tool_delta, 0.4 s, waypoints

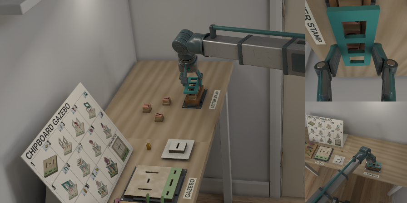R 51 933 1792, 8 92 37, -98 0 22, 51. Base. Camera 1805, -6 49 87, 99 11 0

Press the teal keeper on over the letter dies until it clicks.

R507493504502500505491
